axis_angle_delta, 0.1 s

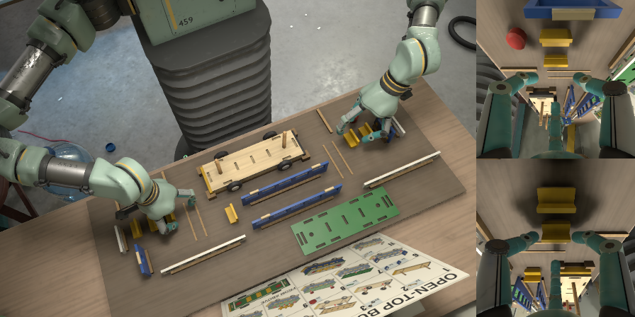R 423 -238 50, 0 20 -98, -86 49 10, 60, tips 0 -39 146, 33 19 146, -33 19 146. L 424 256 92, 0 -43 -90, 87 45 -21, 64, tips 0 40 147, 34 -20 147, -34 -20 147. Base. Camera 781 -131 914, -44 9 -89, 38 92 -9

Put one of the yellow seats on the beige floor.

right position: 0.0 0.0 -0.2; rotation: 0.36 -0.85 0.39 0.1; gripper: 4.4; thumb: 0.0 -0.1 0.1; index: 0.2 0.1 0.1; middle: -0.2 0.1 0.1
left position: 0.0 0.0 0.0; gripper: 6.4; thumb: 0.0 0.0 0.0; index: 0.0 0.0 0.0; middle: 0.0 0.0 0.0
base: 0.0 0.0 0.0
